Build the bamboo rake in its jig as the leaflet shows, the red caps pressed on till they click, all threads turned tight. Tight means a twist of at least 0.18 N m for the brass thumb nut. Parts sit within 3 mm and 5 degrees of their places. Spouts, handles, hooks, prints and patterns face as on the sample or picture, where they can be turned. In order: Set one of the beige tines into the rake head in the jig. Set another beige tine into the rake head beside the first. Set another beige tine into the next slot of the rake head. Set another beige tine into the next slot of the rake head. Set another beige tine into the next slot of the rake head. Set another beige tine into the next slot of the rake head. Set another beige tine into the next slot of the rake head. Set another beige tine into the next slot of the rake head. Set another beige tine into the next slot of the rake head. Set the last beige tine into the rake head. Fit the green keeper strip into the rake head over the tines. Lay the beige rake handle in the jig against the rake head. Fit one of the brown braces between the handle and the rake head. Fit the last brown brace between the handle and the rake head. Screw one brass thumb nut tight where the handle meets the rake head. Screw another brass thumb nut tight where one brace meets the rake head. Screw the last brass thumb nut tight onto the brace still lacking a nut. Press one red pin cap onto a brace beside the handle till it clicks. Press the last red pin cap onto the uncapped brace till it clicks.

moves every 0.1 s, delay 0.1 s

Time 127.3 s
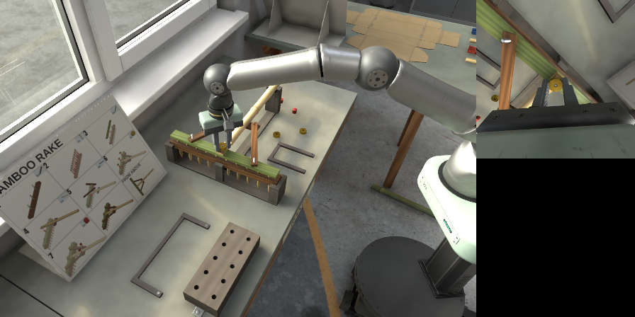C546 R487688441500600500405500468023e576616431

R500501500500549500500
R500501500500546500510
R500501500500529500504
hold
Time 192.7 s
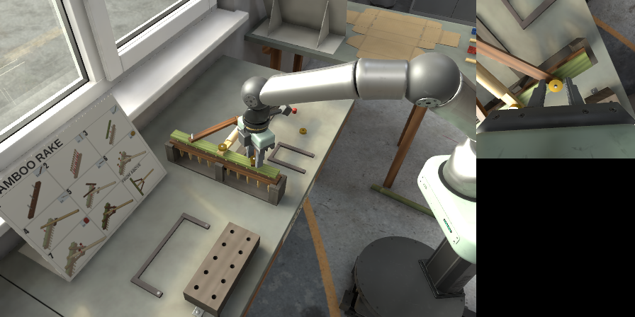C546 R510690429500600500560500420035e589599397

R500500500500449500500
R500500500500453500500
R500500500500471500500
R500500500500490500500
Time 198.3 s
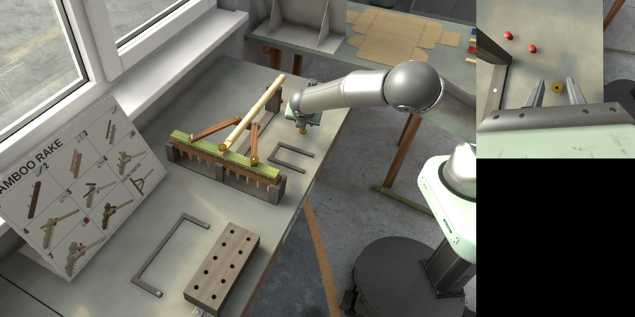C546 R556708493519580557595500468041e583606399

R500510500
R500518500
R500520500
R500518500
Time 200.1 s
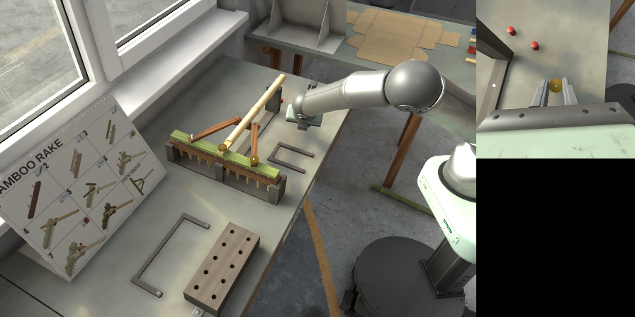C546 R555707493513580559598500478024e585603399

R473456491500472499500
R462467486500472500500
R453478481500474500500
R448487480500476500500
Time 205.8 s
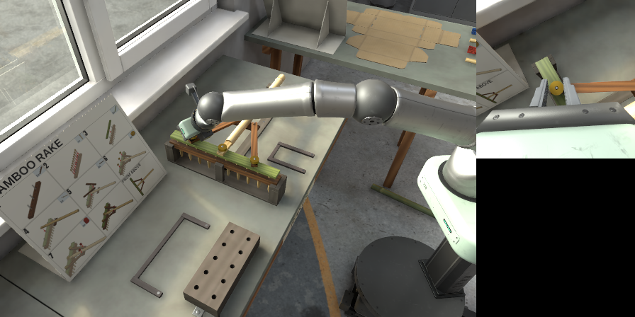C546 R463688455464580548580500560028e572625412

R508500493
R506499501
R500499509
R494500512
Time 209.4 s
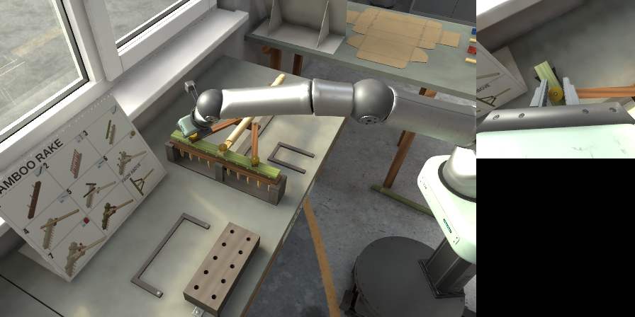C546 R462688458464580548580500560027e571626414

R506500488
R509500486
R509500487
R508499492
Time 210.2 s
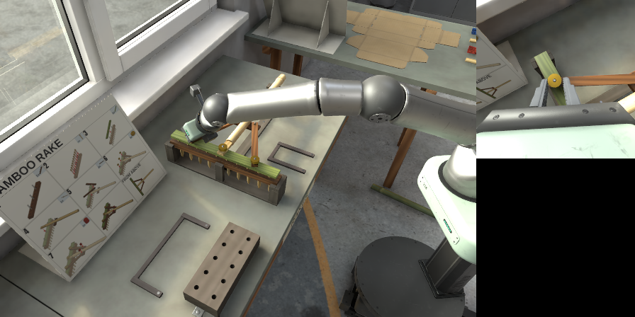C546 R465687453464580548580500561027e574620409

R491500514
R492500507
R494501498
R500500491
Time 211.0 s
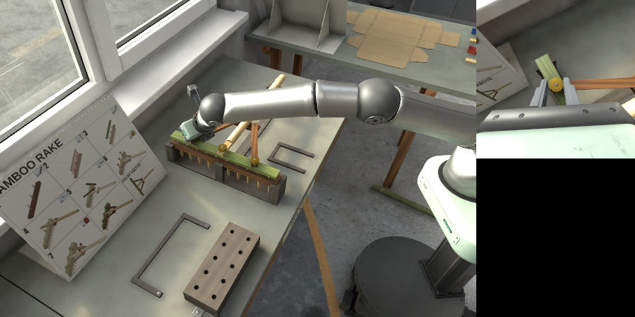C546 R464688453464580548580500560028e573623410

R506499500
R500500508
R494500512
R491501514
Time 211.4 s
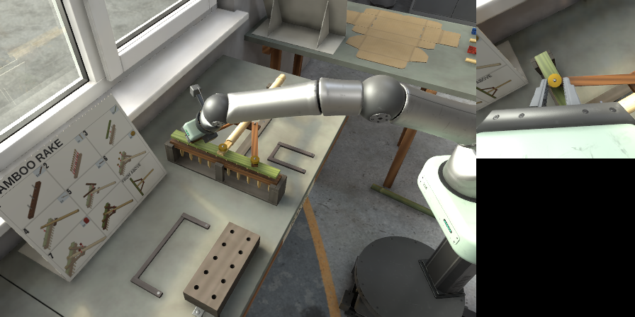C546 R465687453463580548579500561027e574620409

R491501513
R492501507
R494501499
R500500492
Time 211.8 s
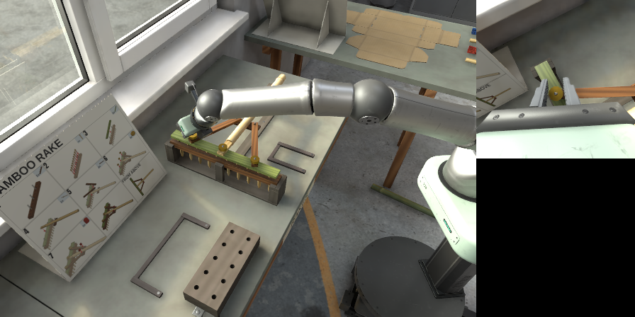C546 R462688457464580548580500560027e571626414

R507500489
R509499486
R509499486
R508500493
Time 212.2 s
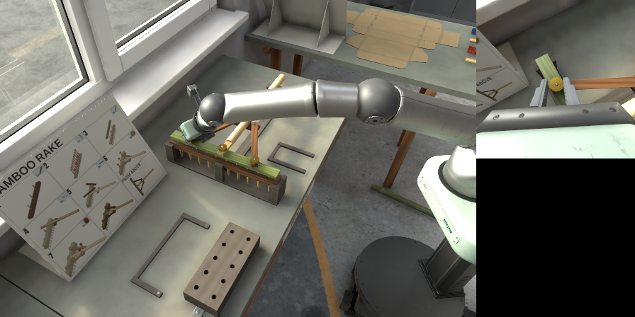C546 R464688453464580548580500560028e573623410

R506500500
R500500508
R494500512
R491501515
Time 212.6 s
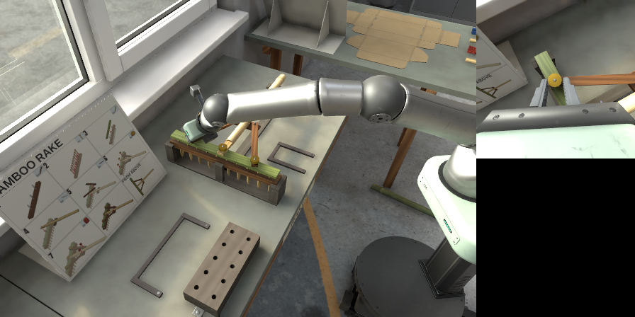C546 R465687453463580548579500561027e574620409

R491501514
R492500507
R495501499
R500500492
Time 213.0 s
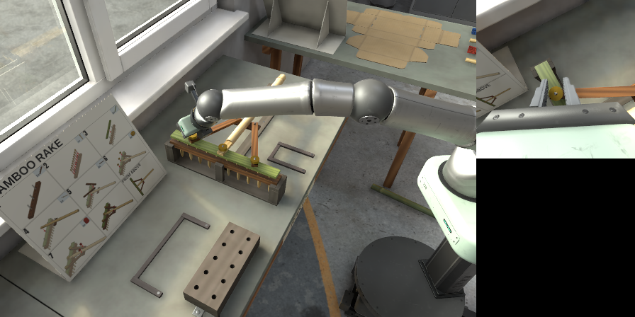C546 R462688457464580548580500560027e571626414

R505500489
R505499492
hold
hold
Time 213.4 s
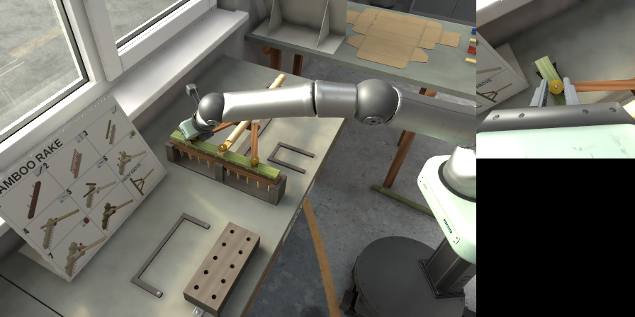C546 R463688454464580548580500560028e572624411

hold
R503500493
R507500489
R508500492
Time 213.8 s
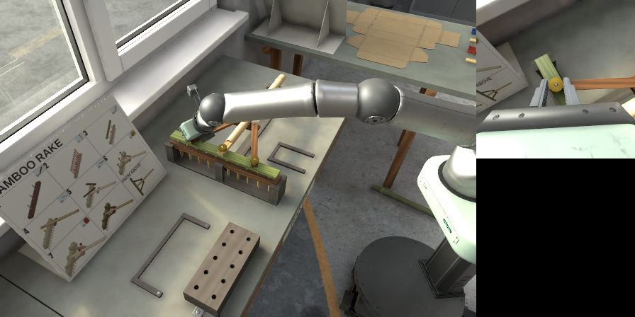C546 R464688453464580548580500560028e573623410

R506500501
R500500509
R493500512
R491500514
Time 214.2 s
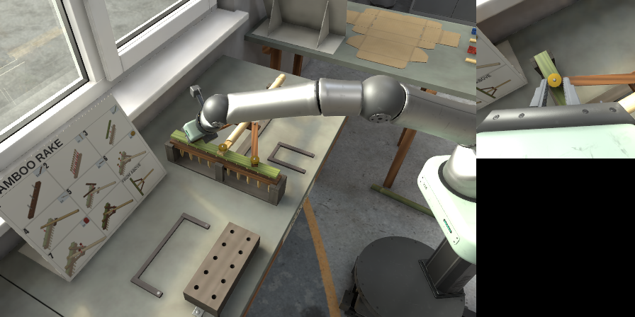C546 R465688453464580548579500561027e574620409

R491501514
R492500507
R494501499
R500500491
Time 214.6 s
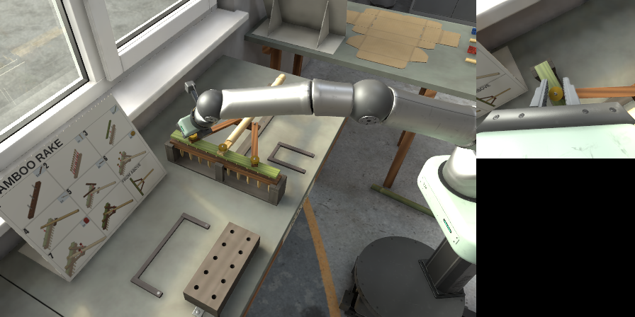C546 R462688457464580548580500560027e571626414

R507500489
R509500485
R509500487
R508500493
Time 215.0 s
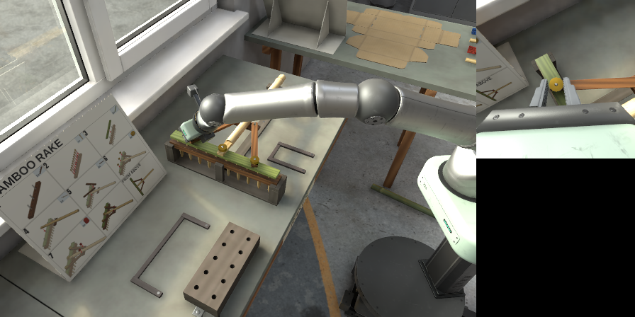C546 R464688453464580548580500560028e573623410

R506500500
R500500508
R494500512
R491501514
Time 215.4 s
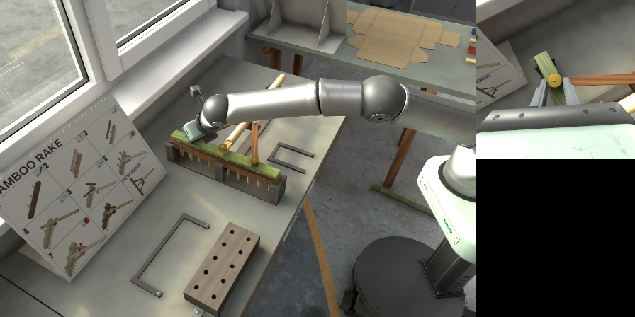C546 R465688453463580548580500561027e574620409

R491501513
R492500507
R494500500
R500500492
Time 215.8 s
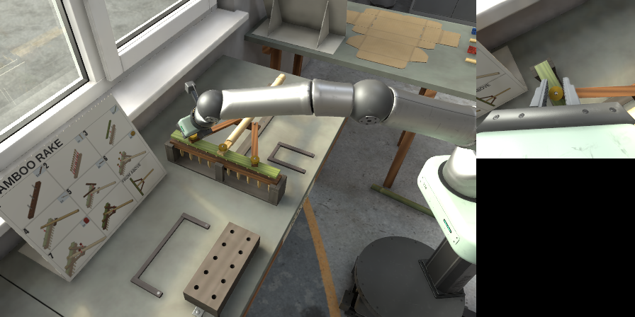C546 R462688457464580548580500560027e571626414

R507500488
R509500486
R509500487
R508500493
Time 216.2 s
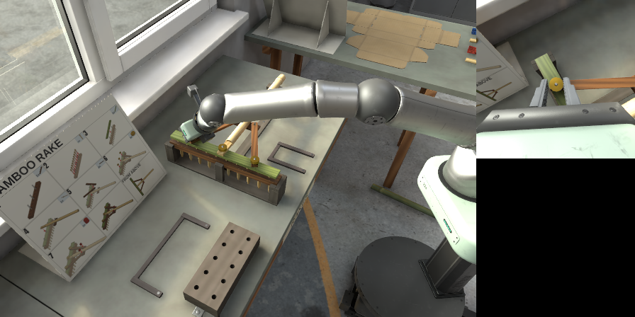C546 R464688453464580548580500560028e573623410

R506499501e504490501
R500500508
R493500512
R491500515
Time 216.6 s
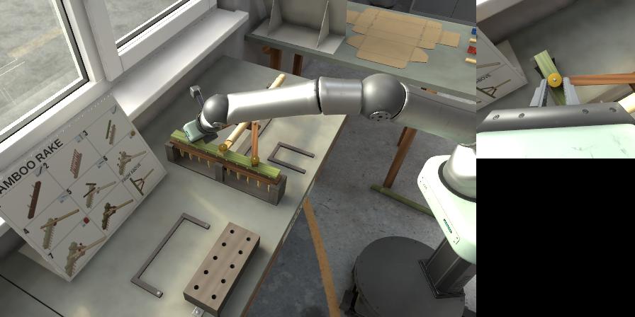C546 R465688453464580548579500561028e574620410

R491500514
R492500506
R494501499
R500500492
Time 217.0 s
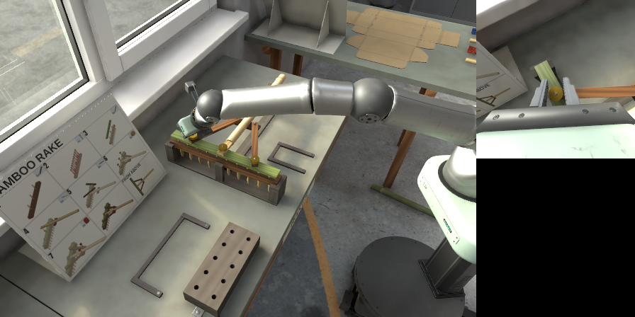C546 R462688457464580548580500560027e571626415

R506500489
R505500491
hold
hold
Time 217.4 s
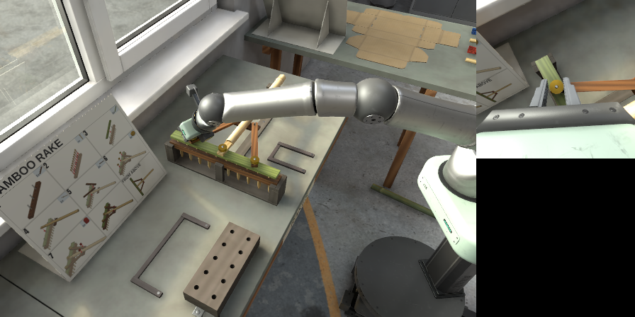C546 R463688454464580548580500560028e572624412

R503500494
R507500490
R508500493
R506499500
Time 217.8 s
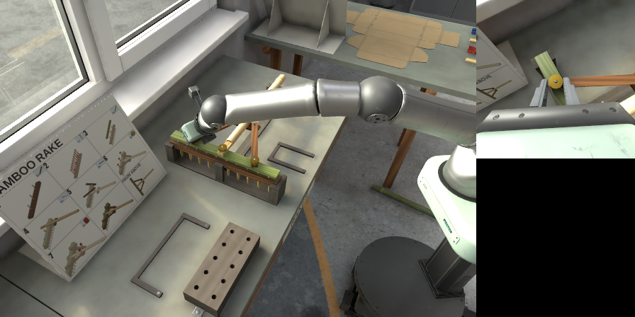C546 R465688452464580548580500560028e573622410

R500500508
R494500512
R492501514
R492501512
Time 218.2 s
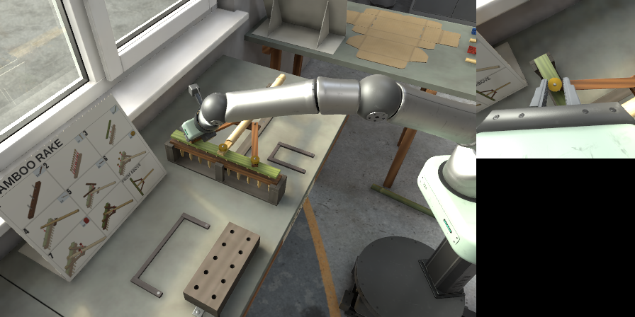C546 R464688455464580548580500561028e573621411

R492500507
R494501499
R500500492
R506500489
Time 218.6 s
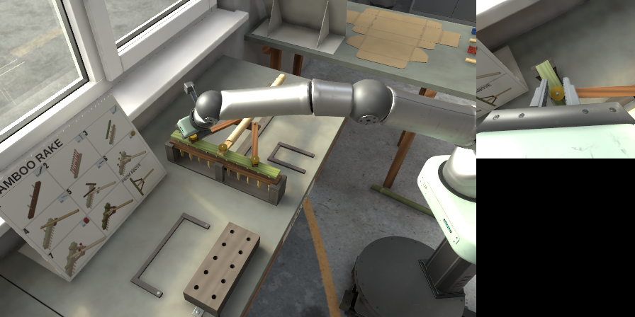C546 R462688457464580548580500560028e571627415

R509500486
R509500487
R508499493
R505499501
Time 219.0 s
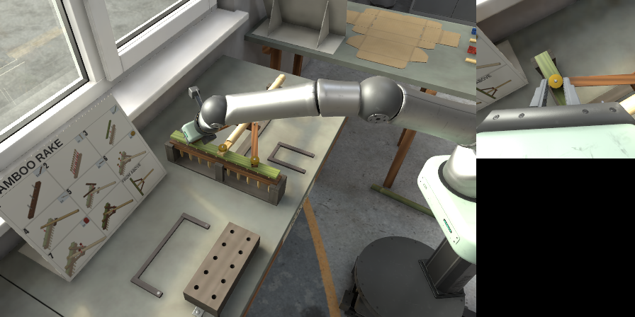C546 R465688452464580548580500560027e573622410

R500500508
R494500511
R494501507
R496501501500497500500
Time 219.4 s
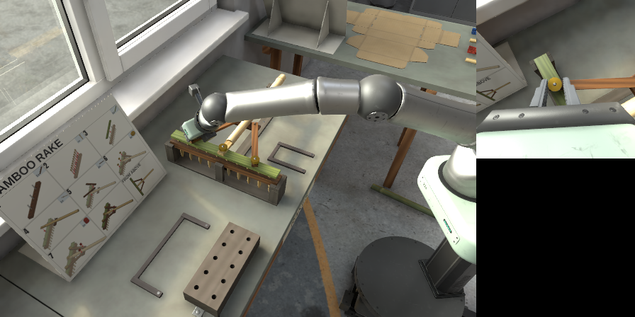C546 R464688455464580548580500561028e573621411

R497500499500483500500
R498500500500468500500
R499501499500459500500
R499501497500456500500
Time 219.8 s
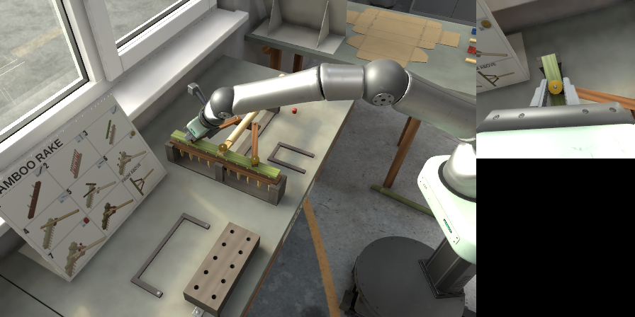C546 R463688455450580533556500583027e576615416

R500501496499455500500
R500501496499454500500
R500501497500453500500
R499498498500451500500
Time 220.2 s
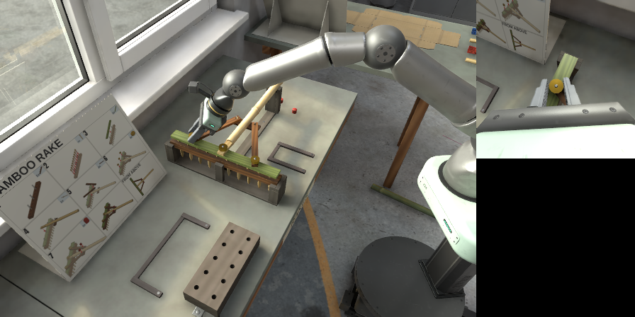C546 R463689453441580495490499600027e583610444

R500498499499457500500
R501499501498468500500
R501500500499475500500
R501501499500479500473
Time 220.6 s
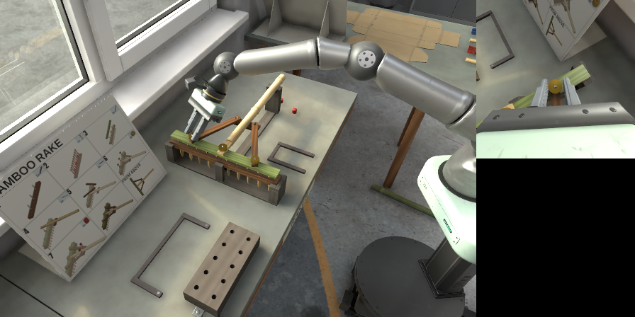C546 R463688453454580463437500578027e580629460

R501502499500488500500
R500501500
hold
hold
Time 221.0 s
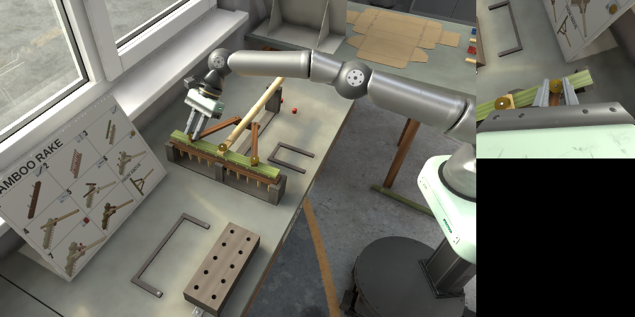C546 R464688452460580456426500568023e575641456

hold
R499501500500510500500
R499501501500520500500
R499501501500530500500
R499502501500538500500
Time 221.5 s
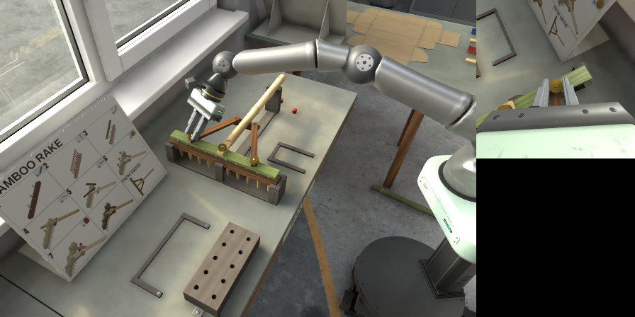C546 R463688453451580465442500581023e579631460

R500502501500541500500
R501503502500542499500
R501503502500543499500
R501503503500543499500
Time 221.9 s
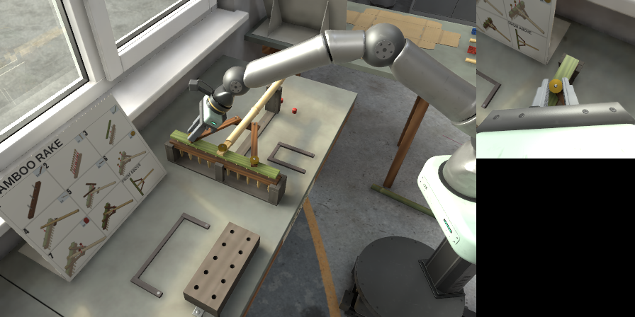C546 R463688453440580500500500600023e583611448

R501503503500543499500
R501503503500543499500
R501502503500544499500
R501501502500544500500
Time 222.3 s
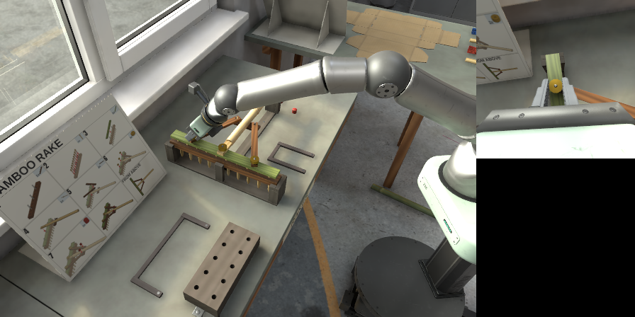C546 R464688454452580536559500581024e577612419

R501501501500538500500
R501501501500529500500
R501501500500519500500
hold
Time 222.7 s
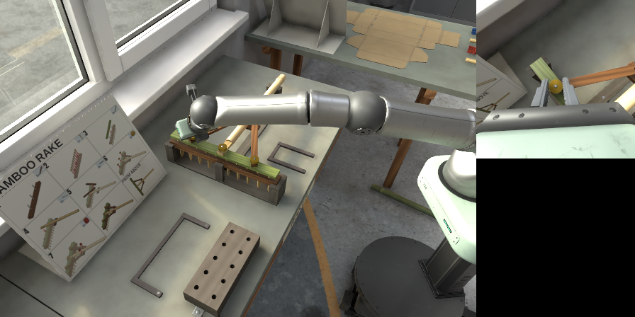C546 R464688455475580555591499542025e569633413

R500502499500502500500
hold
hold
hold
R500502499499500500511
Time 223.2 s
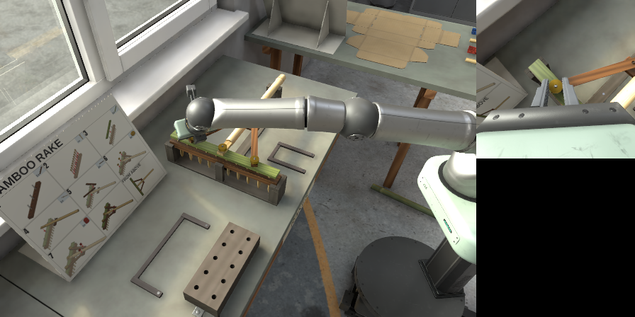C546 R464688455477580556593500538024e568639415

hold
hold
hold
R499499499500494500500
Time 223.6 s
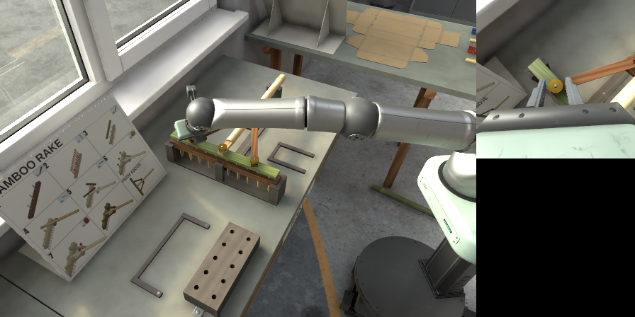C546 R464688455477580556593500538035e568639415

R498499500500485500500
R500500499500480500500
R500500499500478500500
R499500499500470500500
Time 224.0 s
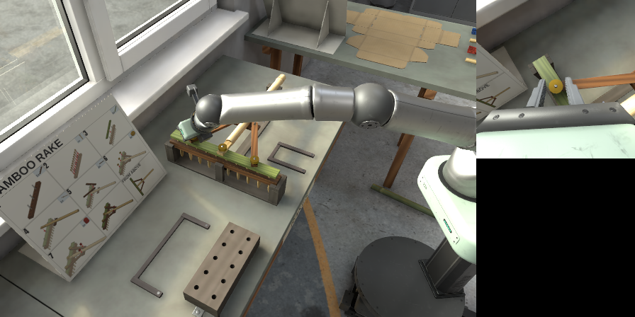C546 R464688455465580549582500558035e571627411

R499501500500458500500e519456535
R500501498499452500500
R499501498499453500500
R498501498500455500500
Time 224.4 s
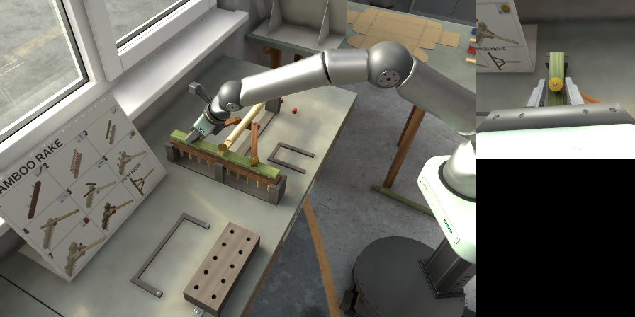C546 R464688454444580519532500595035e579610425

R498501498500455500500
R499500499499455500465
R499499502498468500500
R500499502498487500500
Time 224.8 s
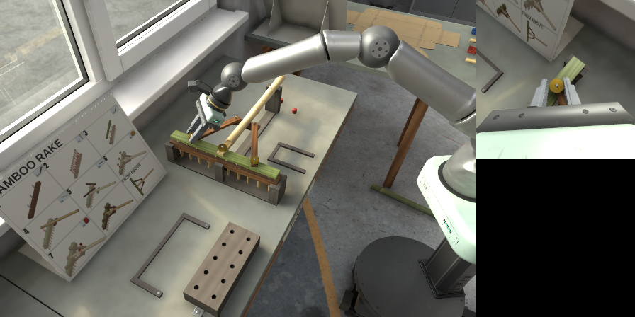C546 R463688453443580481468499595024e584615454

R500499500
hold
hold
hold
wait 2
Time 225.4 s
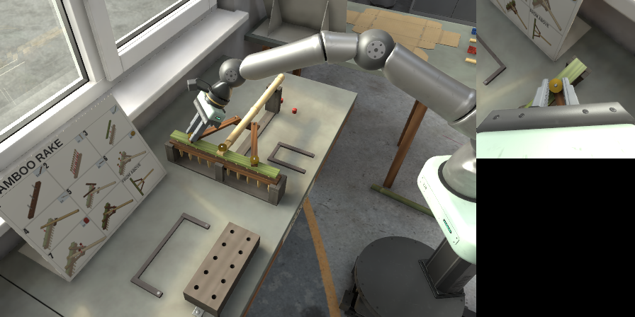C546 R463688453445580478463500593024e583620458

R501498501
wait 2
R500499501500499500500
hold
R500499501500503500500
R500499501500513500500
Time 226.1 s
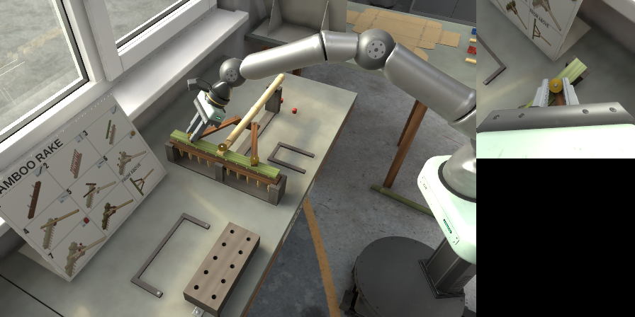C546 R463688453445580478463500593024e583619458

R500499501500523500500
R500499501500527500500
R500499502500525500500
R500499502500515500500
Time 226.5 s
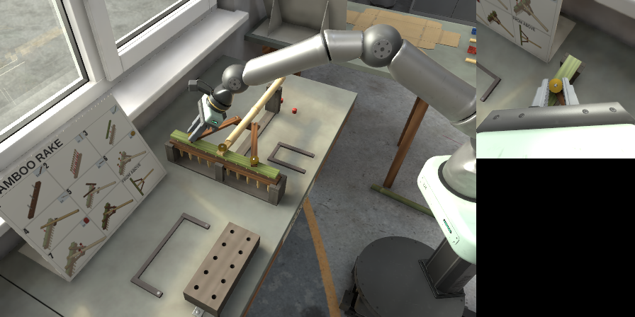C546 R463688453441580494489500599024e583612449

R501499501
R501499501
hold
R501499501500502500511
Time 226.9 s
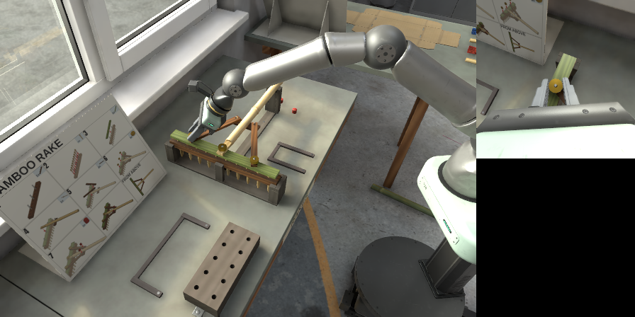C546 R463688454440580501502500600025e583610444

hold
hold
R500501499500500500500
hold
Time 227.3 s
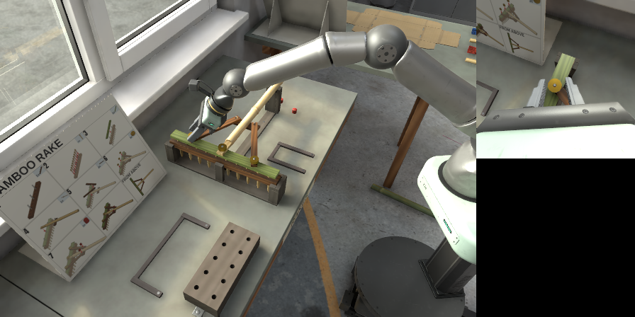C546 R463688454440580502503500600036e583609443

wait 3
R500501499
hold
R500501499
hold
hold
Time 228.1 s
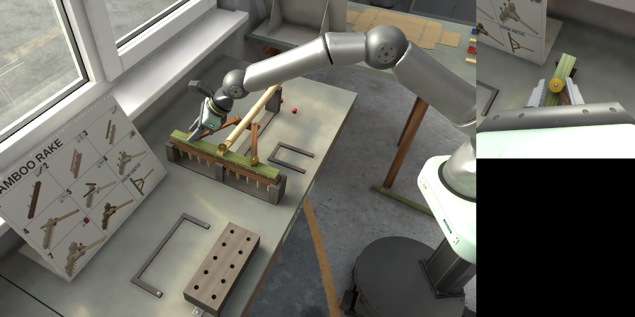C546 R463688453440580502503500600036e583609443

R501489502500499500500
R505480506500497500496
R517483518500494500500
R528495530500492500500
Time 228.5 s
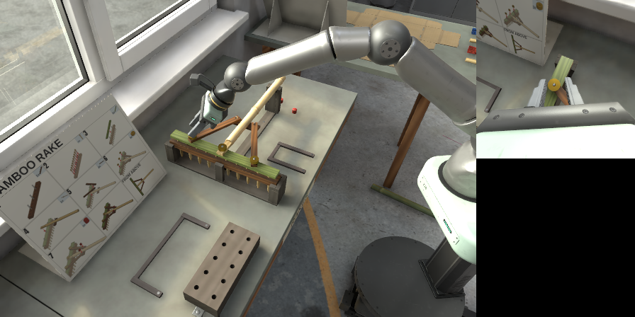C546 R465683455440580500500500600031e585607445

R534499537500491500500
R535500538499491500500
R535500538499491500500
R535500538500491500500
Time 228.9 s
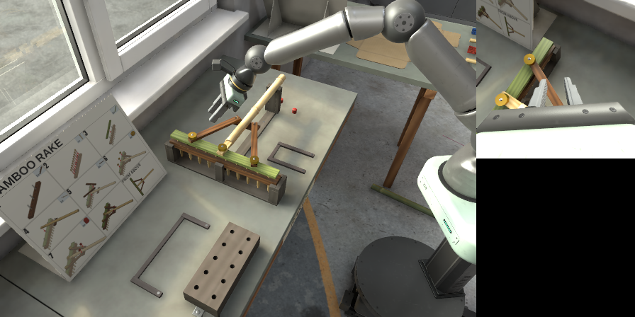C546 R480682472440580492486500599032e596602461

R535500537500490500500
R535500538500490500500
R535501539500491500500
R534500538499491499500
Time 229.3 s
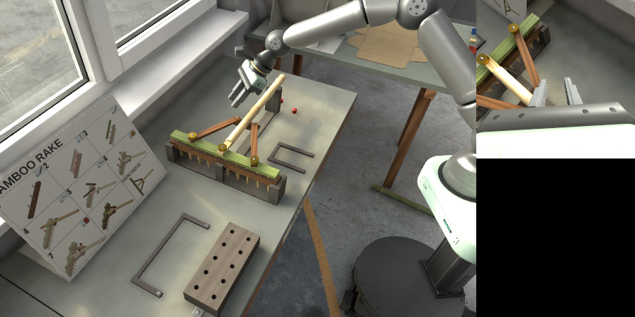C546 R496682488442580484472499596032e610602477

R535500538499491499500
R535500538500491500500
R535501538500491500500
R535501538500491500500e525514523
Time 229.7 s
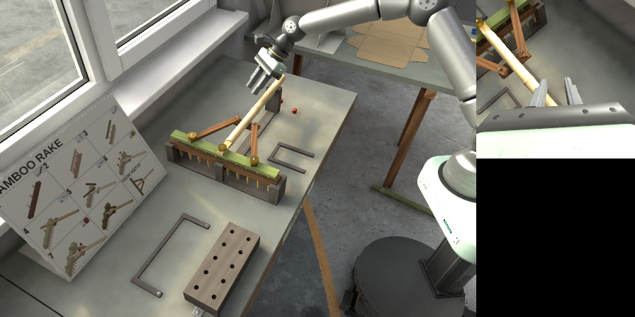C546 R510682503445580477461500592032e623605488

R535501538500491500500
R536500538500491500500
R535500538500491500500
R535501538500491500500
